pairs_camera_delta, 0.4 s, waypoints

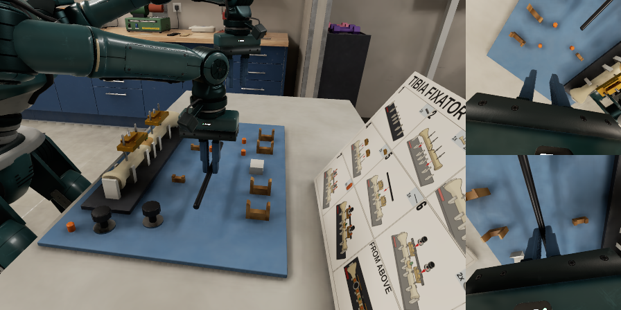R -47 24 630, -1 88 48, -99 -7 12, 10. L 9 -194 791, -2 88 47, -93 16 -33, 26. Base. Camera 1225, 2 -88 -47

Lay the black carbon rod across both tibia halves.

R: position x=-103 y=-95 z=+37 rotation rx=+0.1 ry=+0.0 rz=+0.4 grip=-10 | L: position x=+0 y=+0 z=+0
